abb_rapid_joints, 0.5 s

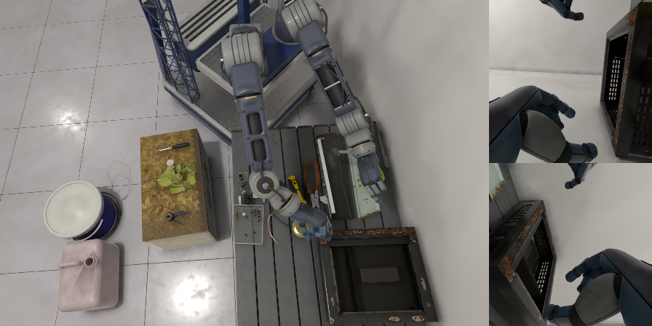R joints 48 44 9 77 -98 -39 33, 802 -512 646, 57 -31 -76, 75 56 34, 24, tips 13 14 104, 12 65 105, 6 36 62, -8 34 55. L joints -54 54 -33 73 -9 -20 -2, 855 -304 643, 76 -2 -64, -39 78 -49, 26, tips 12 -12 105, 13 -67 105, 5 -36 62, -9 -34 55. Torso joints 116. Camera 793 -726 1507, -30 26 -92, 74 67 -5
T_ROB_R: MoveAbsJ [48.3,44.0,9.1,76.8,-98.1,-39.3,32.7], vmax, fine, tool0;
T_ROB_R: g_MoveTo 24.3;
T_ROB_R: Set_thumb [13.0,13.9,104.3];
T_ROB_R: Set_index [12.3,65.2,105.2];
T_ROB_R: Set_middle [5.6,36.4,62.2];
T_ROB_R: Set_ring [-8.1,34.2,55.1];
T_ROB_L: MoveAbsJ [-53.7,53.7,-33.0,73.2,-9.4,-19.8,-2.3], vmax, fine, tool0;
T_ROB_L: g_MoveTo 26.3;
T_ROB_L: Set_thumb [12.4,-12.5,104.6];
T_ROB_L: Set_index [12.6,-66.6,105.3];
T_ROB_L: Set_middle [4.7,-36.2,62.1];
T_ROB_L: Set_ring [-8.7,-34.2,55.3];
Set_torso [116.3];

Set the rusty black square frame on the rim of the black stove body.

T_ROB_R: MoveAbsJ [48.6,42.4,9.1,78.9,-97.8,-39.6,32.3], vmax, fine, tool0;
T_ROB_R: Set_thumb [12.9,14.1,104.3];
T_ROB_R: Set_index [12.2,65.0,105.2];
T_ROB_R: Set_middle [5.6,36.5,62.3];
T_ROB_R: Set_ring [-8.2,34.2,55.2];
T_ROB_L: MoveAbsJ [-53.9,52.4,-32.3,75.1,-9.8,-19.8,-2.2], vmax, fine, tool0;
T_ROB_L: g_MoveTo 26.2;
T_ROB_L: Set_thumb [12.4,-12.6,104.6];
T_ROB_L: Set_index [12.5,-66.5,105.3];
T_ROB_L: Set_middle [4.7,-36.2,62.2];
T_ROB_L: Set_ring [-8.7,-34.2,55.4];
